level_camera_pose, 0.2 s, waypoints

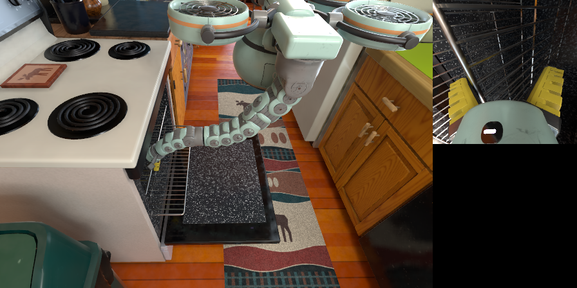R -304 779 614, -72 69 -1, -69 -72 -1, 87. Camera 1365, 2 73 69, 100 -3 0
R424695403428569499431428499087

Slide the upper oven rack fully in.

R420694403427568499432427499087
